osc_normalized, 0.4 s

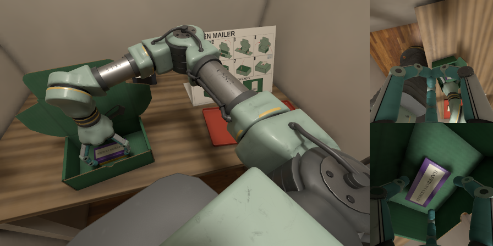R 457 -6 853, 0 0 -100, -98 22 0, 96, tips 0 -56 147, 48 28 146, -49 28 147. L 492 255 1116, 0 0 -100, 100 -5 0, 0, tips 0 8 133, 7 -4 133, -6 -4 133. Base. Head -36 49. Camera 90 -45 1303, 53 -39 -75, -59 -81 0

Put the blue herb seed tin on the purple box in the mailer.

[-0.091, -0.186, 0.261, -0.008, -0.003, -0.064, -0.39, 0.000, 0.000, 0.000, 0.007, 0.005, -0.001, -0.005, 0.007, 0.000, 0.000, 0.000, 0.000, 0.000, 0.000, 0.000, 1.00, 0.000, 0.000, 0.000, 0.000, 0.000, 0.000, 0.000, 0.000, 0.000, 0.000, 0.000, 0.000, 0.000, 0.000]
